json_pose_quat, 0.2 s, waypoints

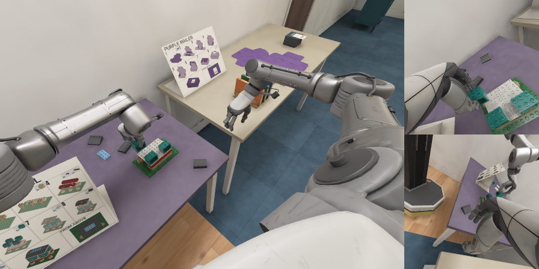R 541 -499 163, 0 0 -100, 0 100 0, 57, tips 13 14 134, 25 87 136, 7 88 135, -11 43 71. L 691 -88 155, -1 1 -100, -96 -28 1, 26, tips 15 -29 134, 25 -71 136, 7 -71 135, -11 -46 60. Base. Camera 123 -46 777, 55 -35 -75, -54 -84 0
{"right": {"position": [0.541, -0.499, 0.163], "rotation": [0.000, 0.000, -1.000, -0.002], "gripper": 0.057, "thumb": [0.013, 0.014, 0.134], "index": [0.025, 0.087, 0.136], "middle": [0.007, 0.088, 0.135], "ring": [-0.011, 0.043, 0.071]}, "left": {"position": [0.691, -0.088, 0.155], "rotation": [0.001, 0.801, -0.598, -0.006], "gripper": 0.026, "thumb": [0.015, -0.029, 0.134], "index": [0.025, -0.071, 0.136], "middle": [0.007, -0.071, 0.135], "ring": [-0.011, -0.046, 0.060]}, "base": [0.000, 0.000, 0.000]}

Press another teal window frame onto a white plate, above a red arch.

{"left": {"position": [0.706, -0.093, 0.148], "rotation": [0.000, 0.802, -0.597, 0.002], "gripper": 0.011, "thumb": [0.014, -0.050, 0.128], "index": [0.024, -0.059, 0.133], "middle": [0.007, -0.062, 0.132], "ring": [-0.011, -0.046, 0.061]}}
